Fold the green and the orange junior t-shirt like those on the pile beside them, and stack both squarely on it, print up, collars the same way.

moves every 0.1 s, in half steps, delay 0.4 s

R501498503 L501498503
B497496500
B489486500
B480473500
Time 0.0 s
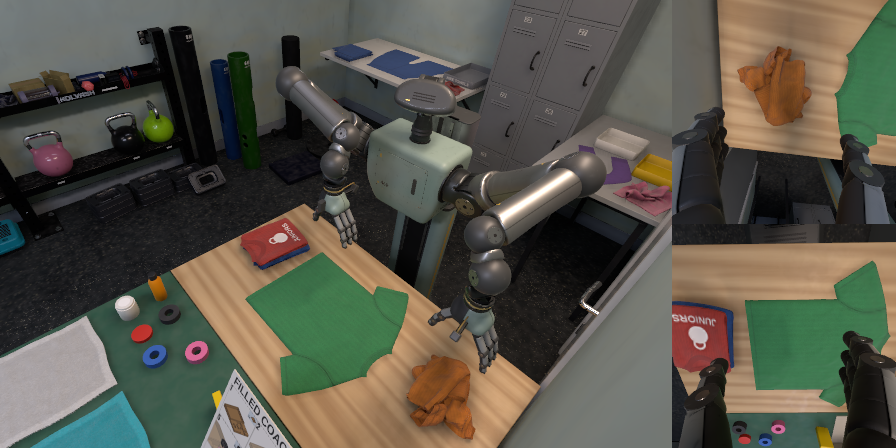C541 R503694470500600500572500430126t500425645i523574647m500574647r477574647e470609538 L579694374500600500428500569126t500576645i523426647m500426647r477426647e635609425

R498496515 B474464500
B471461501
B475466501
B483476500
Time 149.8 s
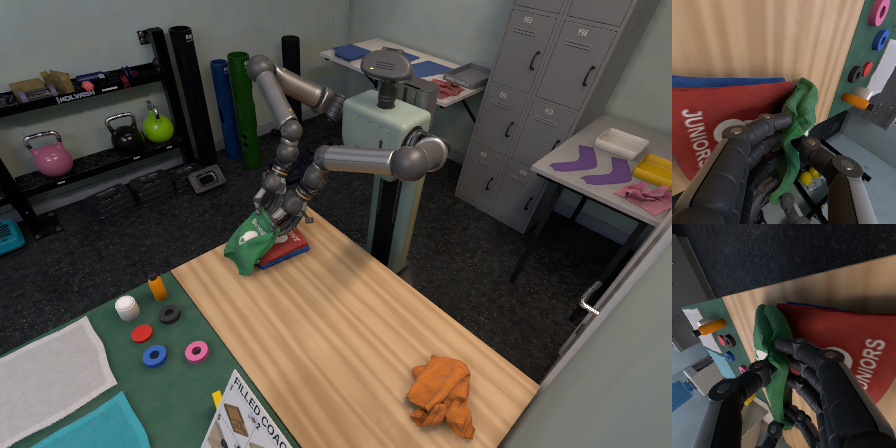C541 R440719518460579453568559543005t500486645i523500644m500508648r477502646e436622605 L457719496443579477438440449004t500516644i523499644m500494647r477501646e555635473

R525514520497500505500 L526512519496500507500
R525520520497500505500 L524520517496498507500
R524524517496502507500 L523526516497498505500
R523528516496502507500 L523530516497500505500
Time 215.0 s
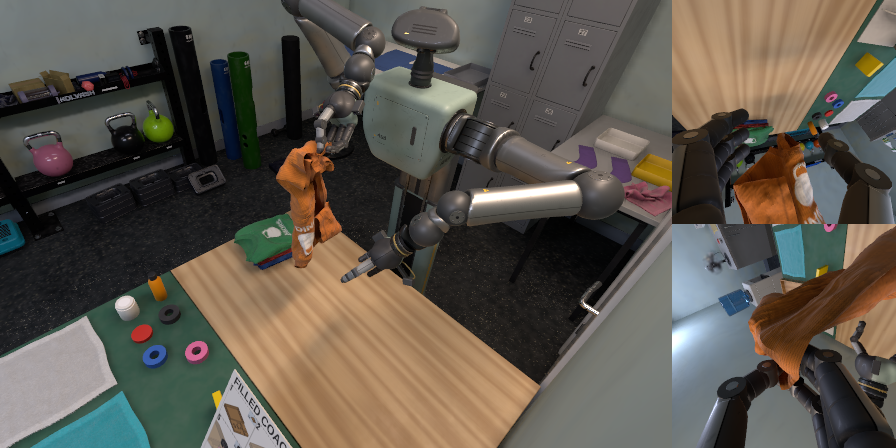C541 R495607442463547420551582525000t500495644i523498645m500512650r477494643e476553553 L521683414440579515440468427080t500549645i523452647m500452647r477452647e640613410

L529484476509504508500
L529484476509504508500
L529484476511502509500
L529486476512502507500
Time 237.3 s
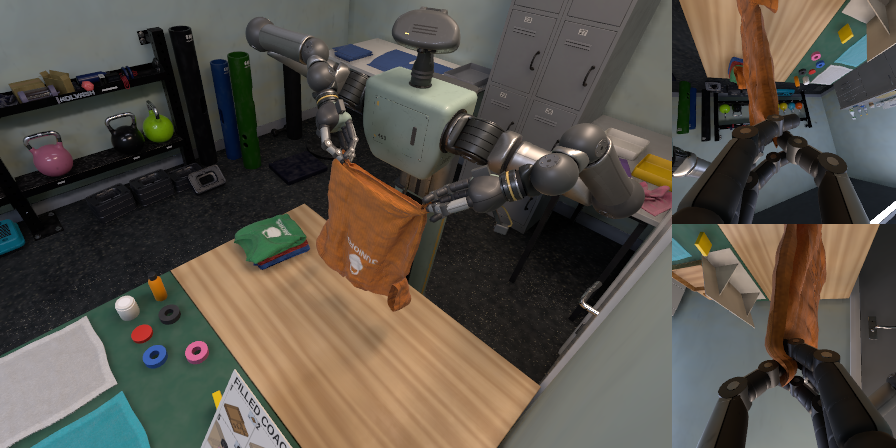C541 R507624460526557422586523545000t500497643i523495643m500512650r477494643e443585577 L556624411422557525455476414000t500501643i523508643m500485651r477508643e666625427

B455500501
B447500501
B440500500
B438500500
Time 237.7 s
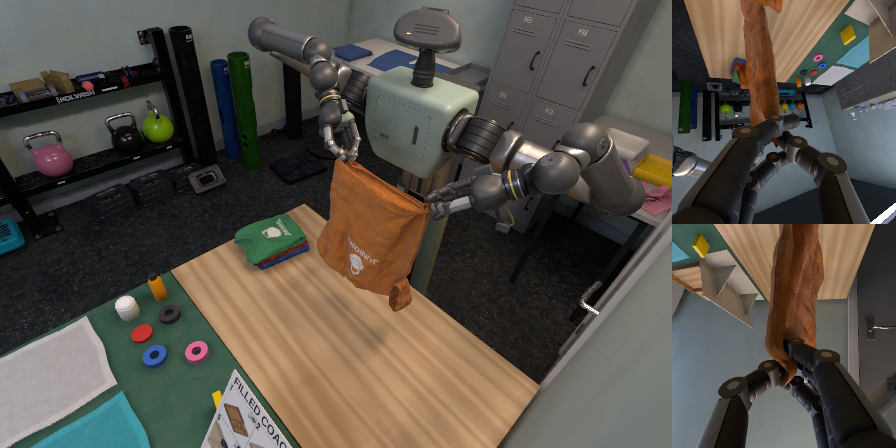C541 R512625465526558423586522546000t500497643i523495643m500512650r477494643e449585583 L561625416422557525455477414000t500501643i523508643m500485651r477508643e673626434

B436500501
B438500501
B440500500
B446500500
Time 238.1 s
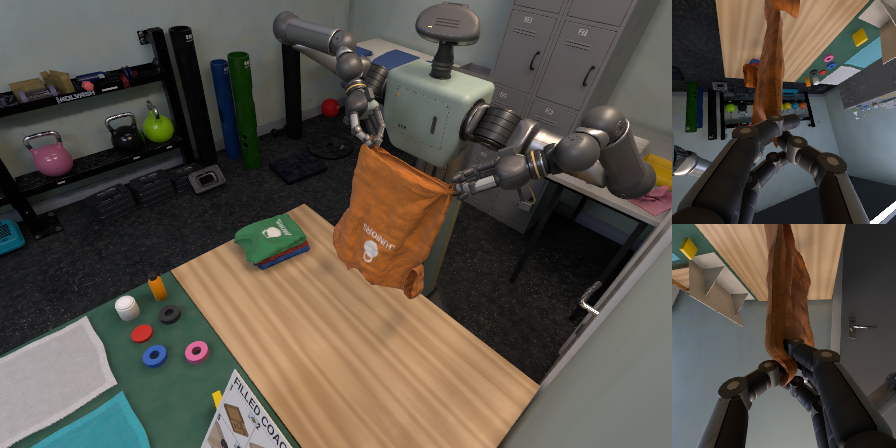C541 R531624485526557422586523546000t500497643i523495643m500512650r477494643e467585601 L580624435422557525455477414000t500501643i523508643m500485651r477508643e690625452

B455500501
L496500500 B464500501
B474500500
B486500500
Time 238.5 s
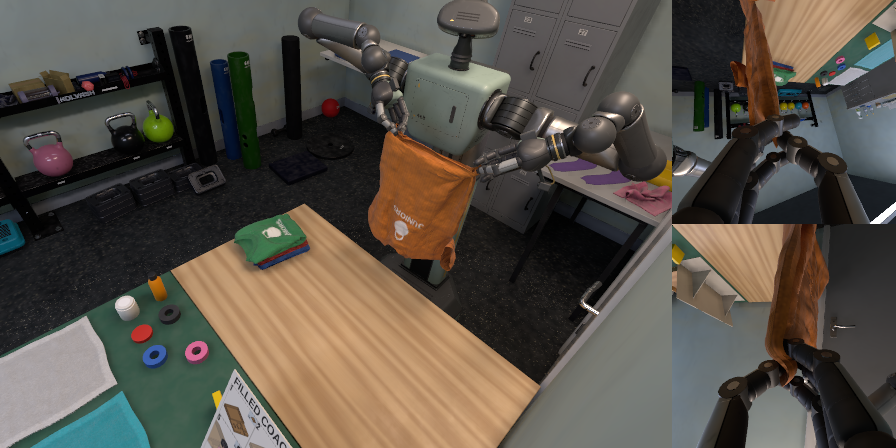C541 R550624504526557422586523546000t500497643i523495643m500512650r477494643e485586619 L599624454422557525456477413000t500501643i523508643m500485651r477508643e708625470

hold
hold
hold
hold
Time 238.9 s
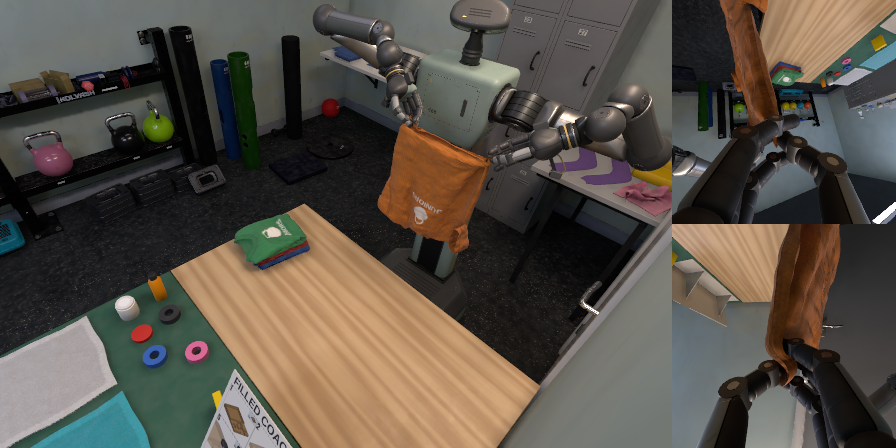C541 R559624512526557422586523546000t500497643i523495643m500512650r477494643e493586627 L607624463422557525456477413000t500501643i523508643m500485651r477508643e717625479

hold
hold
hold
hold
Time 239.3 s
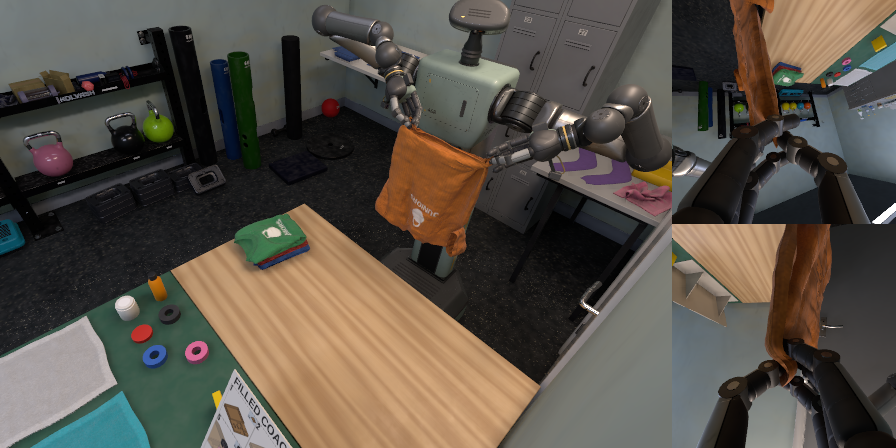C541 R557625511526558423586522546000t500497643i523495643m500512650r477494643e493586627 L606625461422557525456477413000t500501643i523508643m500485651r477508643e717625479

hold
hold
R501498506
hold
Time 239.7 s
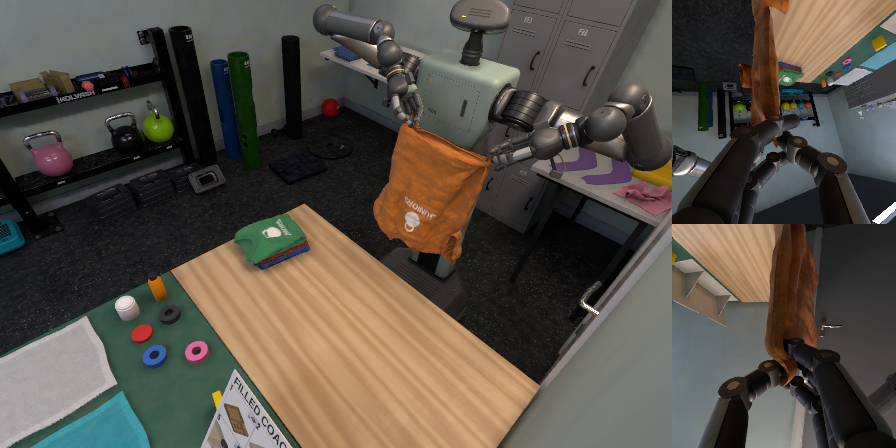C541 R558624512526557422586523546000t500497643i523495643m500512650r477494643e493585627 L607624462422557525456477413000t500501643i523508643m500485651r477508643e717625479

hold
hold
hold
hold
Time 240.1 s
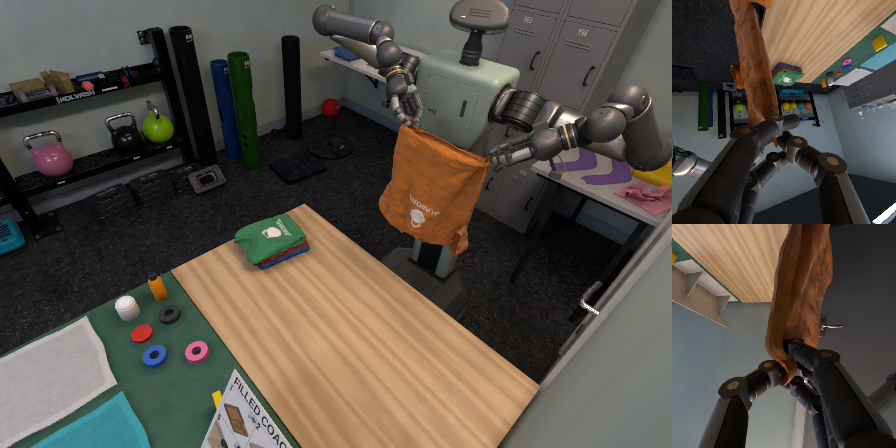C541 R558624511526557422586523546000t500497643i523495643m500512650r477494643e493585627 L607624462422557525456477413000t500501643i523508643m500485651r477508643e717625479

hold
hold
hold
hold
